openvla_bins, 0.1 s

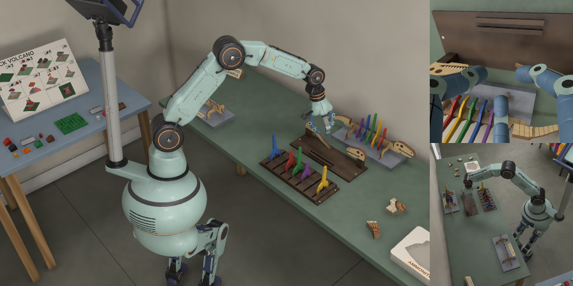R 447 -53 1863, 31 82 49, -12 -47 87, 36, tips 0 -26 147, 22 13 146, -22 13 147. Base. Camera 1282, -5 -77 -64

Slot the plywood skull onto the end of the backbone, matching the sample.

144 134 119 126 129 127 64 128 128 128 128 128 128 128 128 128 128 128 128
